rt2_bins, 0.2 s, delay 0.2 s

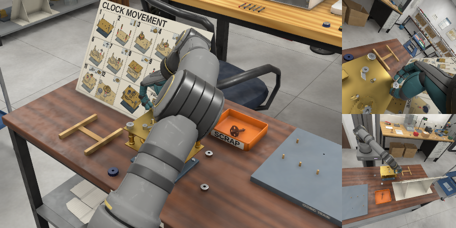R 503 289 119, 1 -2 -100, -9 100 -2, 21, tips 12 22 104, 20 56 105, 5 56 106. Base. Camera -143 -296 702, 63 52 -57, 63 -78 -1

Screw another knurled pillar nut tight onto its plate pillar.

0 128 128 128 128 129 129 221 128 125 128 128 126 128 128 125 127 128 128 128
